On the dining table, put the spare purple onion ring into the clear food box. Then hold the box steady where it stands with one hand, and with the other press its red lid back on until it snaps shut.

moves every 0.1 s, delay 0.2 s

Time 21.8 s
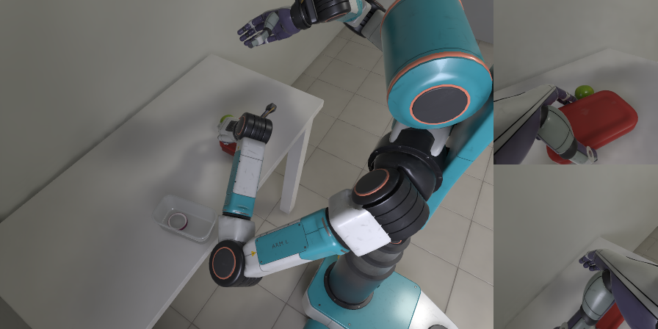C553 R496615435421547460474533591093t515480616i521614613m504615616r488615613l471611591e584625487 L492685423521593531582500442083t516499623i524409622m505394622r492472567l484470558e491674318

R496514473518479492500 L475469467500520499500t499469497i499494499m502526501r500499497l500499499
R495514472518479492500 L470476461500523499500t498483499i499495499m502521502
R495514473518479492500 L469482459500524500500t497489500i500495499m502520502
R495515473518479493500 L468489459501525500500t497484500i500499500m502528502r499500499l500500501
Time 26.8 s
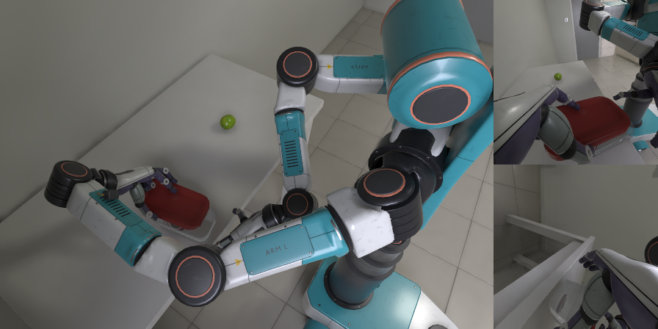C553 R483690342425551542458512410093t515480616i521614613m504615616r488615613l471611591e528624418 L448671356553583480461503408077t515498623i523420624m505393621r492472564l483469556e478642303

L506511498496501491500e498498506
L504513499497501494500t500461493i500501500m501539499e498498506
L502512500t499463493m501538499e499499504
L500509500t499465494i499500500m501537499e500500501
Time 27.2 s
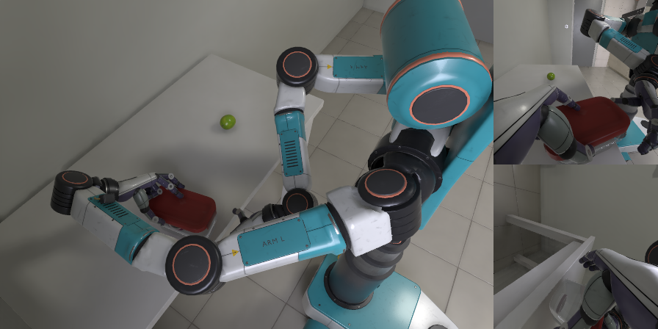C553 R483690342425551542458512410093t515480616i521614613m504615616r488615613l471611591e528624418 L451675355564573475460504409076t515498623i523421624m505392621r492472564l483469556e477641306

L501505499t499466495i500499500
L503502499t499467495m502536500
L506500498t499468495i500498500
L506500497500500501500
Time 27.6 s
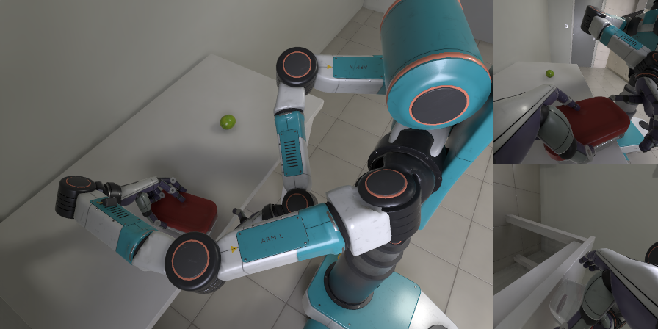C553 R483690342425551542458512410093t515480616i521614613m504615616r488615613l471611591e528624418 L451678355564573475460504409077t515498623i523420624m505392621r492472564l483469556e477641305

L504500498499500503500
L503501500499500505500
L502502500499500506500t499466495i499501500m500537500
L502502500499500506500t499465494m500539499
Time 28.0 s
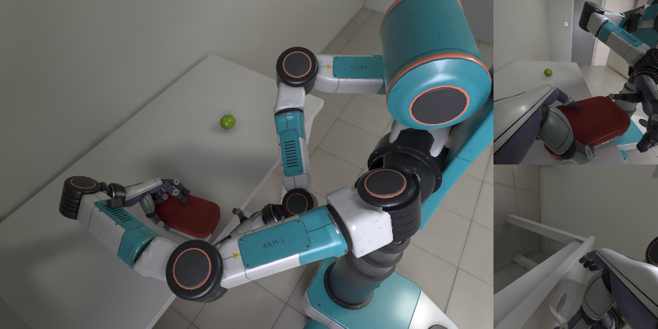C553 R483690342425551542458512410093t515480616i521614613m504615616r488615613l471611591e528624418 L453679354561575474459501409077t515498623i524420624m506392621r492472564l483469556e478641301

L501502499498500504500
L500501498498500501500
L499501496
R497501501 L498502495500500499500t500466495m501538500
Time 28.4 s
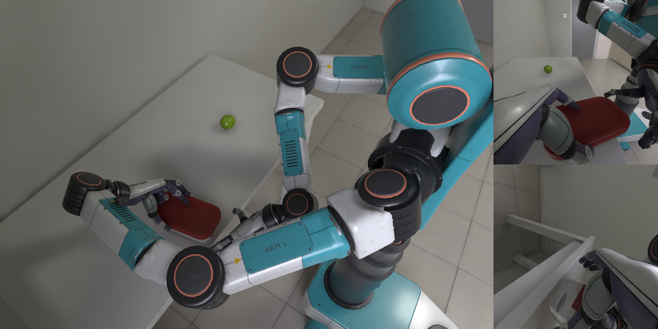C553 R483690342425551542458512410093t515480616i521614613m504615616r488615613l471611591e528624418 L453679354556578472459497409077t515498623i523420624m506392621r492472564l483469556e478640299

R491503503 L499502495502500498500
R485504506e500495501 L500503497504500498500
R481505507500499500500e500493500 L499504497505500497500
R482504506e500495501 L499505497505500497500m500539499l501500501
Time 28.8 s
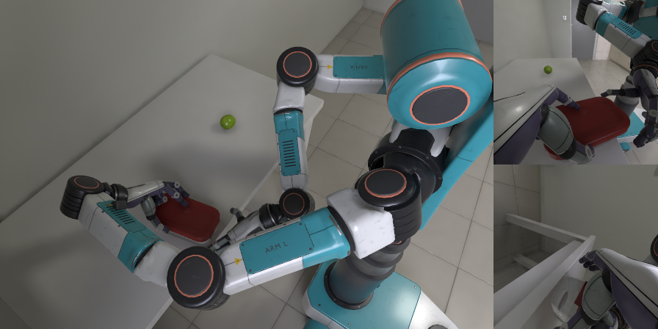C553 R479691343425551542458512410093t515480616i521614613m504615616r488615613l471611591e528623418 L452680352557579475459501409077t515498623i523420624m506392621r492472564l483469556e479641299

R483503507e500497501 L500505498504499497500
R486503506 L501504498t500463494i499502500m500544498
R490502505 L501504498501500498500t499461493i500503500m501546497
R493501503 L501504499t499460492m501545497
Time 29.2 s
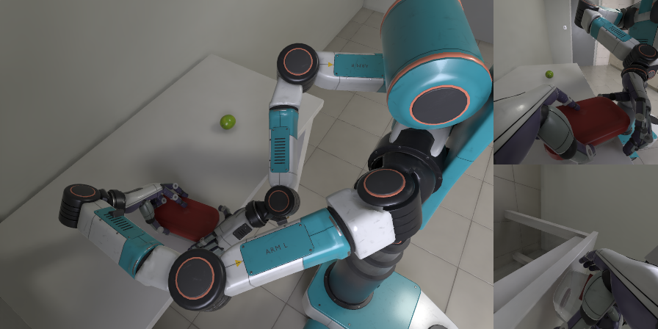C553 R472693346425551541459512410093t515480616i521614613m504615616r488615613l471611591e528622418 L452680352559579481460508409077t516498623i523420624m505392621r492472564l484469556e479642298

Lt498459492i500503500m501542498
hold
Lt497460492
Li500501500m501541498
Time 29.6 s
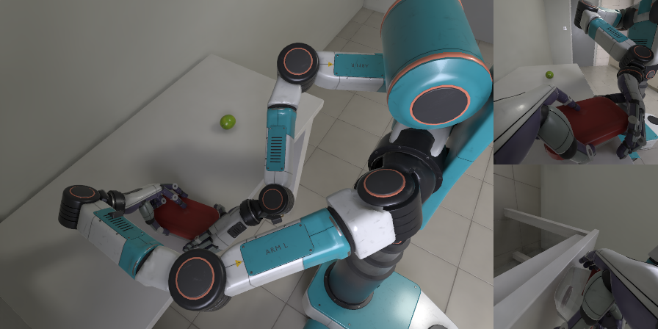C553 R470693346425551541459512410093t515480616i521614613m504615616r488615613l471611591e528622419 L452681352559579481459508409076t517498623i523421624m505392621r492472564l484469556e479642298

L502503499500500499500t497461493
L503504499501500500500
L503504499501500500500t496463493i499500500m502540499
L503503498501500500500t495465494i500499500
L503503499501500500500i500498500m502539499
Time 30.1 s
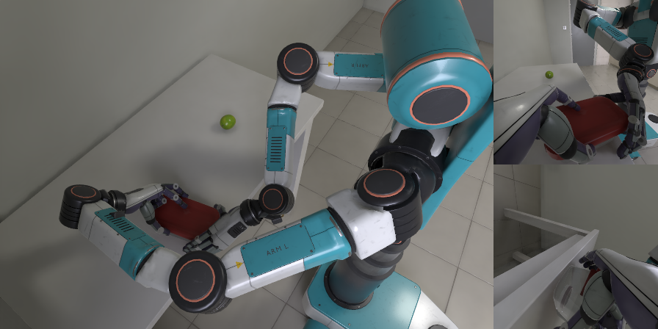C553 R470693346425551541459512410093t515480616i521614613m504615616r488615613l471611591e528622419 L452681352557580481459508409076t517498623i523421624m505392621r492472564l484469556e479642297

Lt495466494
hold
hold
Lt499465494i499500500m501541499
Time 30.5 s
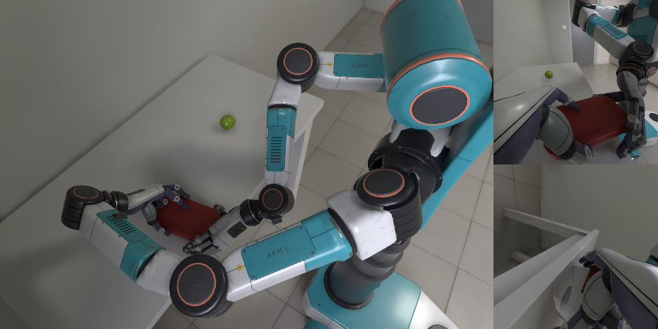C553 R470693347425551541459512410093t515480616i521614613m504615616r488615613l471611591e528622419 L453682351557580482459508409076t513497623i524421624m506391621r492472564l483469556e480642296

Rt500503502i500494503m500498502r500498502l500497503
Rt500506504i500491505m500495504r500494504l500494505
Rt500510505i500489505m500492505r500491505l500491507
Rt500509504i500490505m500490505r500490504l501491506 Lt500463493i499501500m500542498
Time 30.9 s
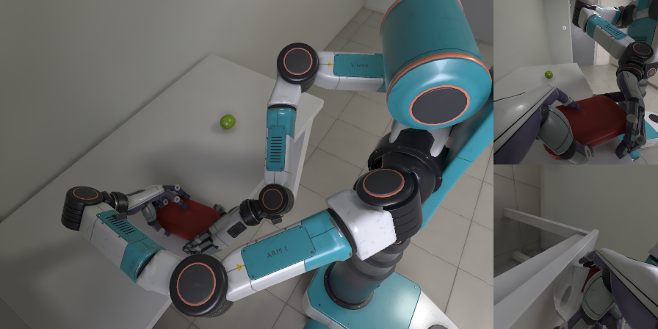C553 R470693347425551541459512410093t515482618i521609616m504613618r488613615l471608594e528622419 L453681351557580482459508409076t513497623i524421624m506391621r492472564l483469556e480642296

Rt500507502i500490504m500489503r500501500l501491505
Rt500505501m500489501l500499500 Lt501462493m500543498
Rt500505500i500494502m500489500r500504498 L500500499
Rt500507500i500493502m500490500l500503498
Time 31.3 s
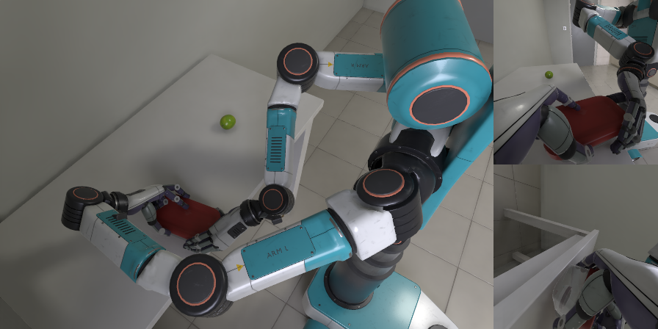C553 R470693346425551541459512410091t515492622i521597621m504599623r488610617l471601599e528622419 L453681352557580482459509409076t514497623i523421624m505392621r492472564l483469556e480642296

Rt500507500i500501500m500490500
Rt500508500i500502500m500501500
Rt500509500m500502500l500501500
Rt500510500m500501500
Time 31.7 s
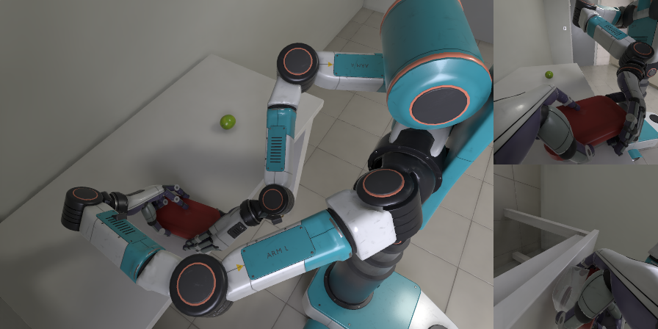C553 R470693346425551541459512410078t515501622i521596621m504592623r488611616l471603597e528622419 L453682351557580482459509409076t515497623i523421624m505392621r492472564l483469556e480642296

Rt500501500i500497501m500497500
Rt500504500i500493501m500494500l501498501
Rt500508500i500492502m500493500r500499500l501497502 Lt499463493m502542498
Rm500495500
Rt500512500i499493502m500492500l500499500
Rr500502499l500499501
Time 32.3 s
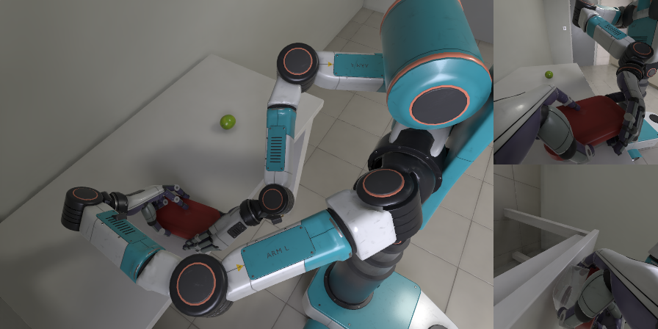C553 R470693346425551541459512410074t515504622i521594622m504593623r488610616l472603597e528622419 L453682351557580482459509409076t515497623i523421624m505392621r492472564l483469556e480642296

Rm500493500
Rl500501499
Rl500499500
Ri500495501r498505498l498501499
Rr497505498l497501499
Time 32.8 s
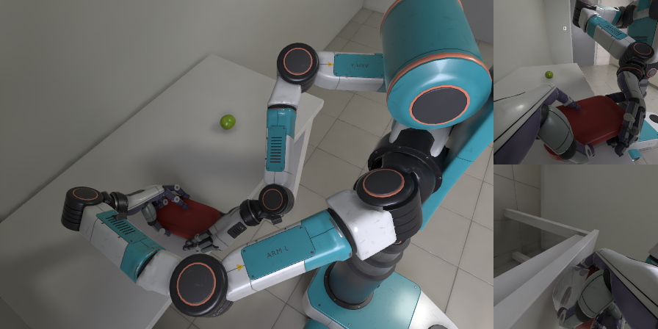C553 R470693346425551541459512410073t515504622i521593622m504592623r487612615l471603597e528622419 L453682351557580482459509409076t515497623i524421624m506392621r492472564l483469556e480642296

Rr498505497l496503498
Rr499505497l497504498
Rr499505497l498504498
Ri500496501r499505497
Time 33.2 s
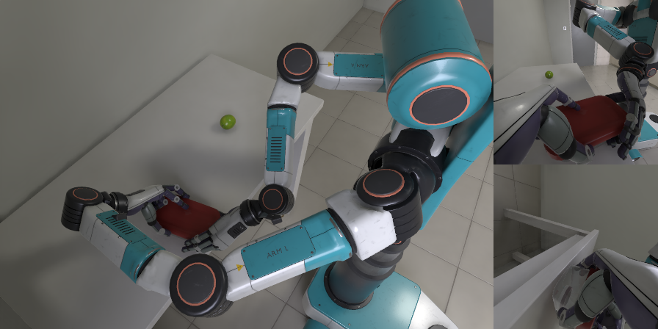C553 R470693346425551541459512410073t515504622i521593622m504592623r485618612l467606595e528622419 L453682351557580482459509409076t515497623i524421624m506392621r492472564l483469556e480642296

Rr499505497
Rr500505497l499501499
hold
hold
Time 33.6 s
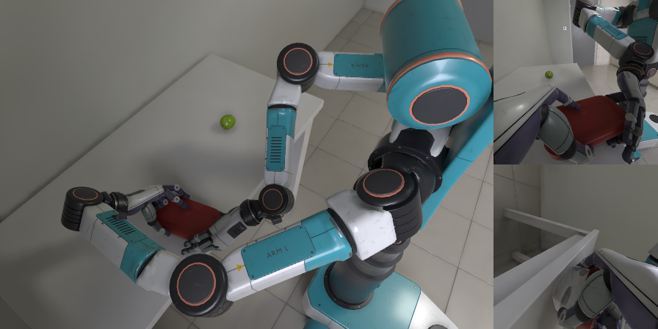C553 R470693346425551541459512410073t515505622i522594622m504592623r484626608l466609594e528622419 L453682351557580482459509409076t515497623i524421624m506392621r492472564l483469556e480642296

L501502500
L501504500
L501505499
L501507499
L501508499
